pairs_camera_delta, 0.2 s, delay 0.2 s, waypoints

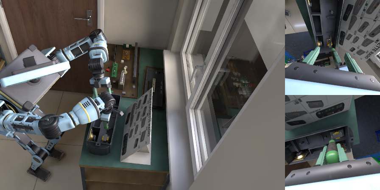R -214 162 1491, -12 66 74, -12 74 -67, 29. L -238 12 1521, 12 91 40, 94 2 -33, 80. Base. Camera 1461, 13 -65 -75

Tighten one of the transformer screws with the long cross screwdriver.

R: position x=-4 y=-1 z=+2 rotation rx=-6.7 ry=+34.7 rz=+39.0 grip=-29 | L: position x=+0 y=+0 z=+0 rotation rx=-0.4 ry=-0.3 rz=+0.5 | base forward=+0 left=+0 turn_left=+0.0
